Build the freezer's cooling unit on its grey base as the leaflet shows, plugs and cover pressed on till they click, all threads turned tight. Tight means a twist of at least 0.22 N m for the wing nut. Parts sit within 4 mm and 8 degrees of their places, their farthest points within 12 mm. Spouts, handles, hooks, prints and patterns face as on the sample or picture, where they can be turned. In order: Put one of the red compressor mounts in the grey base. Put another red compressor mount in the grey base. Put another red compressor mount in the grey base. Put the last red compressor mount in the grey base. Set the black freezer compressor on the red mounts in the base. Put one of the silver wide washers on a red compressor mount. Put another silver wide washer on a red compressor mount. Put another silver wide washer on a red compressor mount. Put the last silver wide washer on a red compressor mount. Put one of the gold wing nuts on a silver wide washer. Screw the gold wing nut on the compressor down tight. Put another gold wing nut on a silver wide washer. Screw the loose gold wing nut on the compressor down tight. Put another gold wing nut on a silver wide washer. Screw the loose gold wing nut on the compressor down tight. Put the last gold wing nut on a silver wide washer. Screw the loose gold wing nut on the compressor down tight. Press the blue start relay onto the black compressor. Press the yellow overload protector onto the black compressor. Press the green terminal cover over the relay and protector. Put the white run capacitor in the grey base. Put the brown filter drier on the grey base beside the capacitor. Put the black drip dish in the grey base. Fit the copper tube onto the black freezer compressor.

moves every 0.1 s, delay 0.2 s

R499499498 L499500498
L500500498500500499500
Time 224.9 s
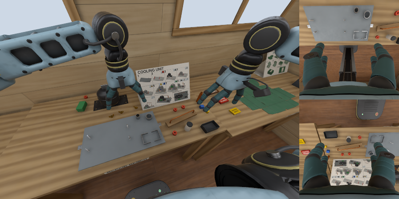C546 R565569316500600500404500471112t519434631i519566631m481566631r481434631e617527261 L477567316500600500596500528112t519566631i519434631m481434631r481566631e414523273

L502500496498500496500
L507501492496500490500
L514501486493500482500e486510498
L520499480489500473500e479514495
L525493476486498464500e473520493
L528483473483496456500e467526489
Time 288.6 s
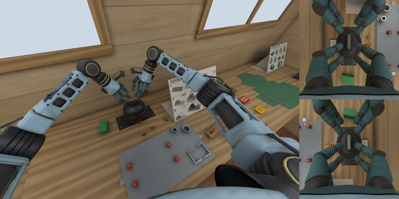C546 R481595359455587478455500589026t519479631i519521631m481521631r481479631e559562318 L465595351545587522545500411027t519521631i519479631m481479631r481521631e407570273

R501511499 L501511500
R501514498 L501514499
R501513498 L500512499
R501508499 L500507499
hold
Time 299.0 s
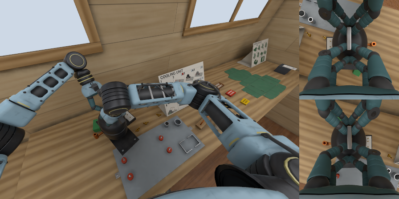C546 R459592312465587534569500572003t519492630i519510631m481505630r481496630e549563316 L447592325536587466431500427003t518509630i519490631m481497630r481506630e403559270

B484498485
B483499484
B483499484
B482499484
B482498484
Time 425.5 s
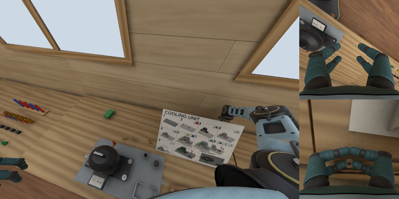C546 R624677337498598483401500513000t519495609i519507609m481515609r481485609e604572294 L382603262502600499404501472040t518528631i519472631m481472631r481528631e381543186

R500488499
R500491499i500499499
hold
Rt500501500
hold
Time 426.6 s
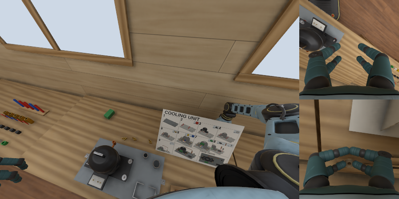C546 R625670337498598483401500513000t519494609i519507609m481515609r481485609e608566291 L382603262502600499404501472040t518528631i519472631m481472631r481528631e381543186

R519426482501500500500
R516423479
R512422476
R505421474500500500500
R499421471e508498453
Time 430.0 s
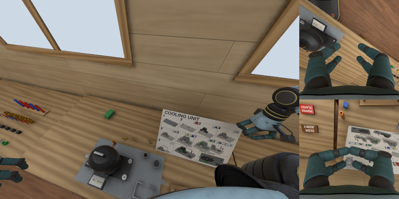C546 R609609300498599486401500512000t519494608i519507609m481515609r481485609e620553232 L382603262502600499404501472040t518528631i519472631m481472631r481528631e381543187

R425511524500501500500e508501555
R422511523500502501500e504502562
R421510521500504501500
R420509517500506501500
R419507512500509501500
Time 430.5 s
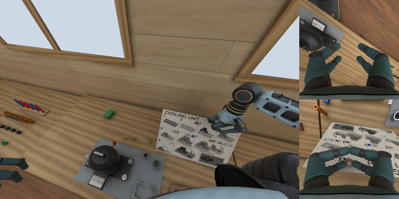C546 R581613308499599486401501514000t519494608i519507609m481515609r481485609e623553249 L382604262502600499404501472040t518528631i519472631m481472631r481528631e381543186

R417506506500512501500
R417505500500516501500
R417502494500520502500
R418500488500523502500e460499561
R419499485499522502500e454498558
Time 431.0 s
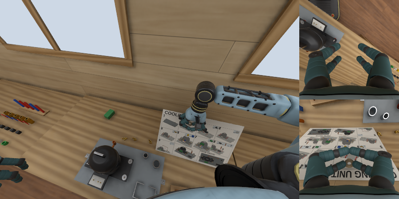C546 R547616312497599485404502529000t519494608i519507609m481515609r481485609e616553281 L382604262502600499404501472040t518528631i519472631m481472631r481528631e381543186

R419500485499520502500e445498556
R419501486499517502500e436500552
R418501488500514502500
R417502490500511502500
R417503491500508502500
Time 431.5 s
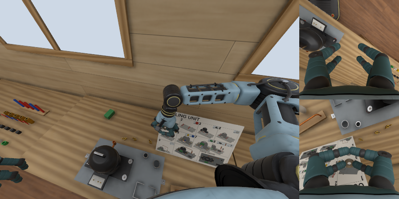C546 R512616307492599486417502556000t519494608i519507609m481515609r481485609e595553306 L382604262502600499404501472040t518528631i519472631m481472631r481528631e381543186

R419503492
R422503493e424503513
R431503495501501502500e431504505
R443503496e443503500 Le499503501
R459502497
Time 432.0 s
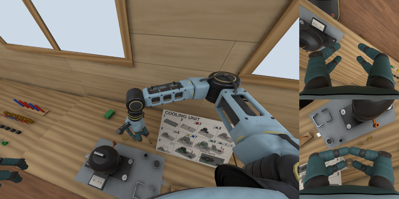C546 R475618304491599486422502563000t519494608i519507609m481515609r481485609e557555319 L382604262502600499404501472040t518528631i519472631m481472631r481528631e382542186

R474501498
R487500500
L502499499
hold
R501499499
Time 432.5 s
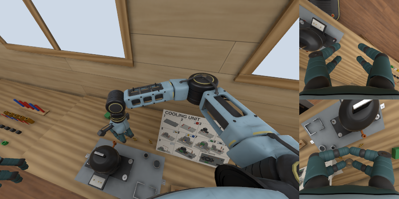C546 R464619303490599486422501563000t519494608i519507609m481515609r481485609e546556318 L383604262502600499404502472040t518528631i519472631m481472631r481528631e382543186

hold
hold
B499505499
B498513497
B497523494
B496531492
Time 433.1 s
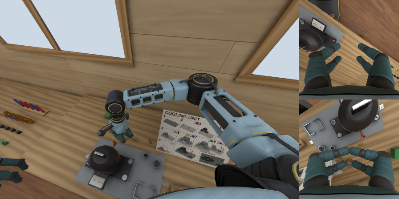C546 R463619303489598487422500563000t519494608i519507609m481515609r481485609e543556317 L382604262502600499404501472040t518528631i519472631m481472631r481528631e380543185

B495539491
B494546490
B493552488
B493556486
B493559486
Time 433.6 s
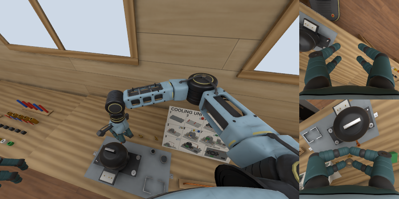C546 R463619303489599487422500563000t519494608i519507609m481515609r481485609e544556318 L382604262502600499404501472040t518528631i519472631m481472631r481528631e381543185

B493560486
B492559486
B492556487
B493553488
B494547489
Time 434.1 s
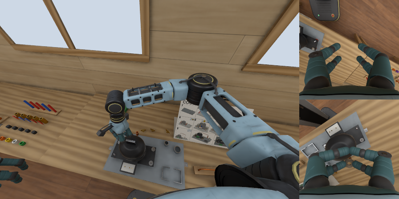C546 R463619303489599487422500563000t519494608i519507609m481515609r481485609e544556317 L383604262502600499404502472040t518528631i519472631m481472631r481528631e379543185

B495541490
B496533492
B497525494
B498515496
hold
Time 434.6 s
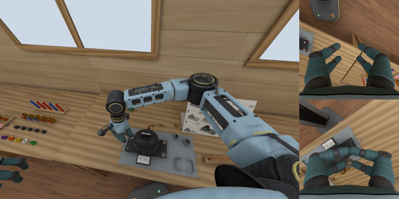C546 R464619303489599487422500563000t519494608i519507609m481515609r481485609e547556319 L383604262502600499404502472040t518528631i519472631m481472631r481528631e382543186

hold
B500500500
hold
R499504498e497504500 L498505498e500504500
R498511498e498512500 L498512498e499512501
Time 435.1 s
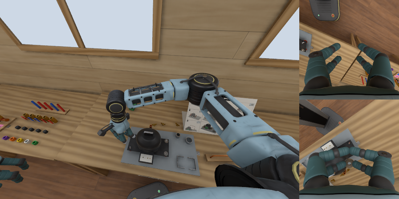C546 R464619303489598487422500563000t519494608i519507609m481515609r481485609e545556318 L383604262502600499404501472040t518528631i519472631m481472631r481528631e381543186

R500520499e499520500 L500520498e499519501
R502527500e500525500 L503526500e499522502
R503529500e499527500 L503528500e499525501
R503527500e499527500 L502527500e499525501
R501523499e499524500 L501523499e500524500
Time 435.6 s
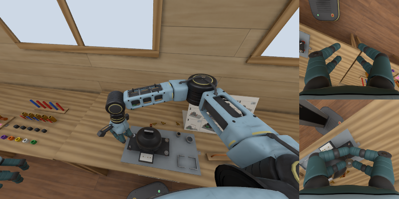C546 R463620303489599487422500563000t519494608i519507609m481515609r481485609e545558318 L383605262502600499404502472040t518528631i519472631m481472631r481528631e382544186

R501523499e499525500 L501523499e500525501
R501526498e499527500 L501525499e500528501
R501528499e499529500 L502527499e499530501
R501526499e499527500 L502526499e499528501
R501522500e499523500 L502522499e500524501
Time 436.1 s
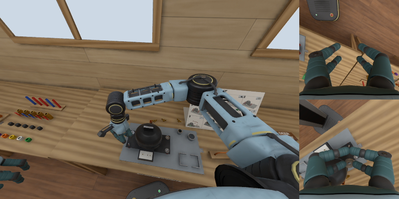C546 R463620303489599487422500563000t519494608i519507609m481515609r481485609e545558318 L383605262502600499404502472040t518528631i519472631m481472631r481528631e382544186

R502515499e500519500 L501515499e500522500
R502507499 L501507499
hold
hold
hold
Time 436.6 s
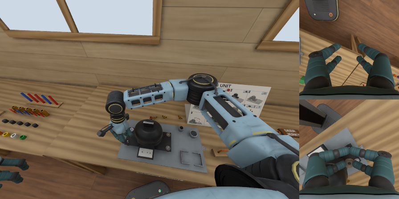C546 R463619303489599487422500563000t519494608i519507609m481515609r481485609e545556318 L383604262502600499404502472040t518528631i519472631m481472631r481528631e382543185

hold
R502506499 L504493494
R502514499 L506485488
R503527499 L510475480501500501500
R503536498 L512470476501500502500
R502539499 L511473478
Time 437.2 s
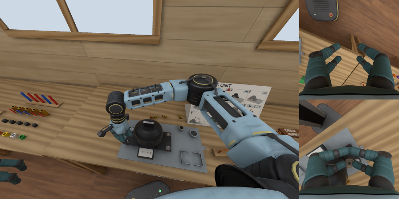C546 R463621303489599487422500563000t519494608i519507609m481515609r481485609e545557318 L383602260502600499404501472040t518528631i519472631m481472631r481528631e383543184

R502536499 L508480484
R501527500 L504489491
R501519500
hold
R501504499
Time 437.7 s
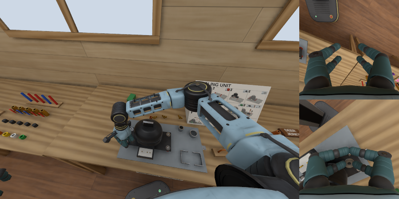C546 R464636303489599486422500563000t519494608i519507609m481515609r481485609e544565317 L386592253500600500404500472040t518528631i519472631m481472631r481528631e388540176

hold
hold
hold
hold
hold
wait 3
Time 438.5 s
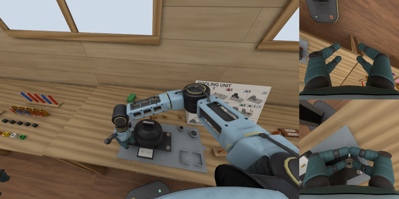C546 R464638303489599487422500563000t519494608i519507609m481515609r481485609e544566317 L386592253500600500404500472040t518528631i519472631m481472631r481528631e388540176

L502499499
R502499499
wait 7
R501501500
R501503499
R501504499
R501505499
R501506499
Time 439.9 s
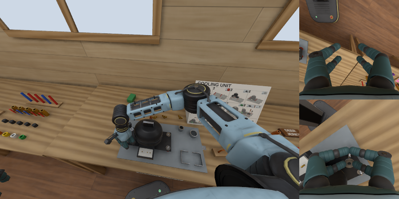C546 R464639303489599487422500563000t519494608i519507609m481515609r481485609e544567317 L386592253500600500404500472040t518528631i519472631m481472631r481528631e388540176

R501506499e498499500
R501506499
R501505499
R500506499
R501505499
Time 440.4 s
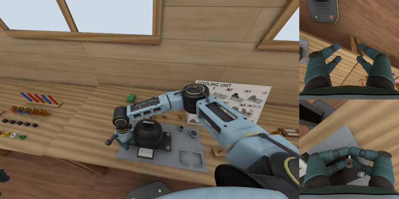C546 R464641303489599487422500563000t519494608i519507609m481515609r481485609e544567317 L386592253500600500404500472040t518528631i519472631m481472631r481528631e388540176

R501504499
R501503499
hold
R501502499
hold
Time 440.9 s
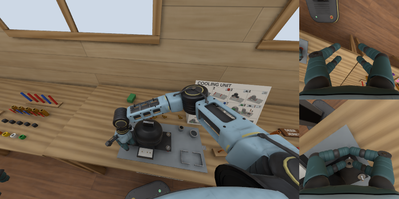C546 R463643303489599487422500563000t519494608i519507609m481515609r481485609e543568316 L386592253500600500404500472040t518528631i519472631m481472631r481528631e388540176

R501502499
R501502500
R502502500
R502501501
R502501500
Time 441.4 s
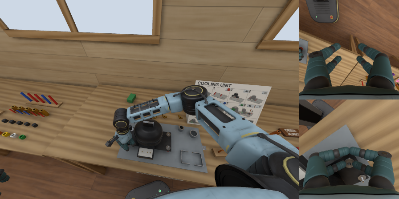C546 R463644303489599487422500563000t519494608i519507609m481515609r481485609e543568316 L386592253500600500404500472040t518528631i519472631m481472631r481528631e388540176

R502502500
R502502500
R501503500
R501503499
R501504499
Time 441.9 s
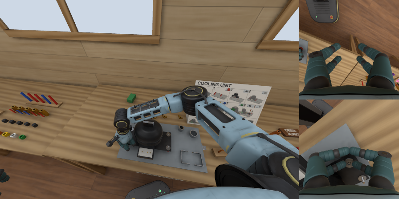C546 R464645303489599487422500563000t519494608i519507609m481515609r481485609e543569316 L386592253500600500404500472040t518528631i519472631m481472631r481528631e388540176

R501504499
R501504499
R501503499
hold
hold
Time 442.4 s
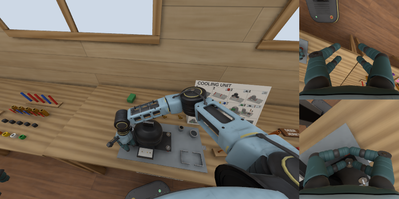C546 R464647303489599487422500563000t519494608i519507609m481515609r481485609e543569316 L386592253500600500404500472040t518528631i519472631m481472631r481528631e388540176

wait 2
R501498500t500497501i500503500m500499499r500501499
Rt500488501i500511501m500505500r500495500
R501497500t500484501i500515501m500508500r500492500
R501493499t500486500i500513500m500508500r500492500
R501489499
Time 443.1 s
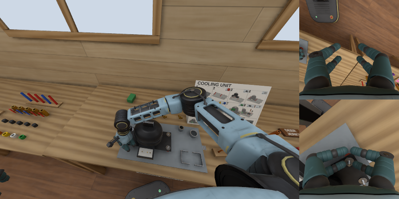C546 R464647303489599487422500563009t519487609i519513609m481516609r481484609e543570316 L386592253500600500404500472040t518528631i519472631m481472631r481528631e388540176

R501488499m500503500r500497500
R502489499i500502500
R502493499
hold
hold
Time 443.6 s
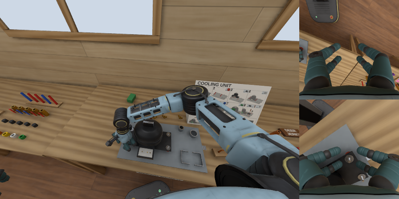C546 R464643303489599487422500563031t519476609i519523609m481523609r481477609e543568316 L386592253500600500404500472040t518528631i519472631m481472631r481528631e388540176

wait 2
Rt500495507i500505507m500505507r500495507
Rt500483517i500518518m500518518r500482518
Rt500469520i500533521m500533521r500467521
Rt500466515i500533516m500533516r500467516
Rt500477506i500527506m500527506r500473506
Rt500487501
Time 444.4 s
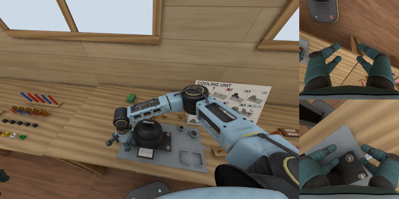C546 R464643303489599487422500563077t519453629i519545628m481546628r481454628e543568316 L386592253500600500404500472040t518528631i519472631m481472631r481528631e388540176

Rt500495499
hold
R501498500t500506500i500494500m500494500r500506500
R501490500t500512500i500487500m500488500r500513500
R501479500t500512500m500488500
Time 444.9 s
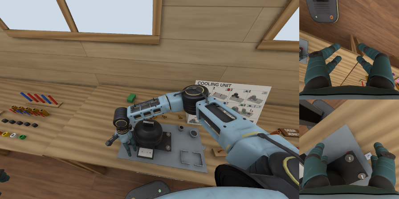C546 R464642303489599487422500563112t519435631i519565631m481565631r481435631e543568316 L386592253500600500404500472040t518528631i519472631m481472631r481528631e388540176

R501459500t500511500i500489500m500489500r500511500
R501441501t500511500i500489500m500489500r500511500e504472505
R503429507500502500500t500511500i500488500m500489500r500512500e505465505
R505425516501504499500t500511500i500489500m500489500r500511500e508462504 L502499499e499501501
R509432533501509498500t500511500i500489500m500489500r500511500e510466503 Le499503502
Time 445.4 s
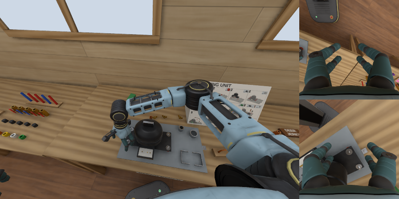C546 R464628303489599487423500563080t519453631i519548631m481549631r481452631e545563318 L386592253500600500404500472040t518528631i519472631m481472631r481528631e388541176

R512444549502513497500t500511500i500488500m500489500r500512500
R517464564502517497500t500512500i500488500m500488500r500512500
R522482572503520496500t500512500i500488500m500488500r500512500
R531495572503522496500t500513500i500488500m500488500r500512500
R542501568504524495500t500506500i500489500m500488500r500511500e520495500
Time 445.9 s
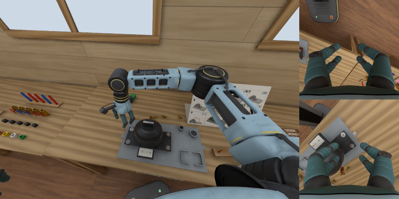C546 R468604322490599491434500575046t519470632i519532631m481533631r481468631e549549319 L387592253500600500404500472040t518528631i519472631m481472631r481528631e388540176

R555503557504525495500t500505500i500494500m500494500r500506500
R566505546504525494500i500498500r500502500
R570515534503523494500t500506498i500494498m500495498r500506498
R568529525502521495500t500501500i500498500m500497500r500502500
R555548517501516496500m500498500e532515495
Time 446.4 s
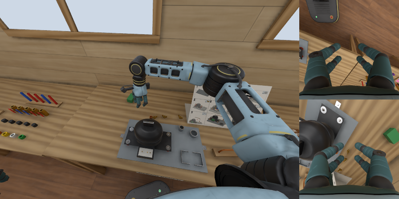C546 R488604347495600498464500593025t519480632i519521631m481522631r481479631e560547319 L387591252500600500404500472040t518528631i519472631m481472631r481528631e388540176

R540560511501512497500
R524562506501507498500t500499500
R513555502
R506540500
R503526499
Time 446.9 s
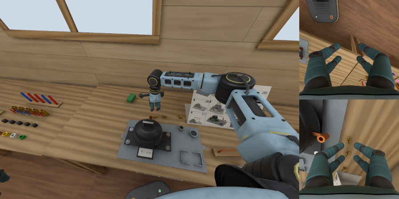C546 R507626354499600500484500599022t519481631i519519631m481519631r481481631e572555317 L386592252500600500404500472040t518528631i519472631m481472631r481528631e388540176

R501513499 L501499499
R501506499
hold
hold
hold
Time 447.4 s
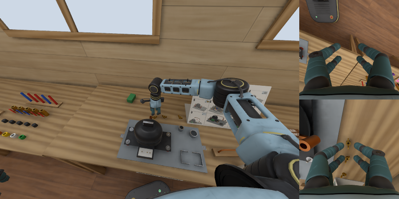C546 R508635354500600500484500599022t519481631i519519631m481519631r481481631e572560317 L386592252500600500404500472040t518528631i519472631m481472631r481528631e388540176

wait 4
R501508498
R502518498500501500500
R502527497
R503530497
R502526497e494508500
R502521498t500505500i500494500m500495500r500506500e495505500
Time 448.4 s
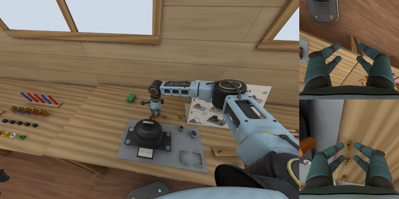C546 R508641354500600500485500599022t519481631i519519631m481519631r481481631e571563316 L386592253500600500404500472040t518528631i519472631m481472631r481528631e388540176

R501512499e496504500
R501507499t500505500i500494500m500495500r500506500
Rt500505500i500494500m500495500r500506500
R501501500t500505500i500494500m500495500r500506500
Rt500505500i500494500m500495500r500506500
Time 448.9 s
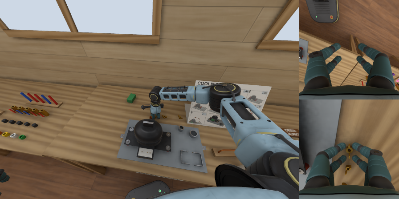C546 R508649353500600500485500599013t519485631i519514631m481515631r481486631e570565316 L386592252500600500404500472040t518528631i519472631m481472631r481528631e388540176

Rt500505500i500494500m500495500r500506500
Rt500505500i500495500m500495500r500505500
Rt500503499i500495498m500495498r500505498
R501500499t500509495i500485492m500486493r500514492
Rt500514492i500477486m500478488r500522487
